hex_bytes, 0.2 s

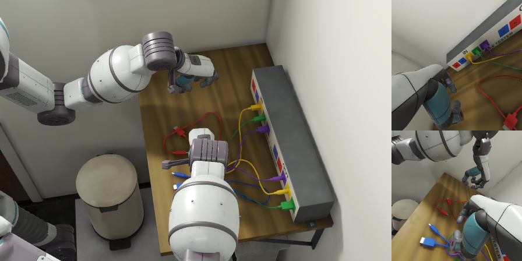R 1 1138 712, -1 100 3, 1 -3 100, 8, tips 24 38 133, 26 78 135, 9 54 93. L -11 1106 961, -11 97 20, -92 -2 -40, 11, tips 24 -36 134, 26 -81 135, 9 -54 93. Base. Camera 1205, -1 81 59, 100 1 0

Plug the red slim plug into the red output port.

9009838997E183782BF0D800800800800800800800800800800800800800800800E75800800800800800800800800800800800800
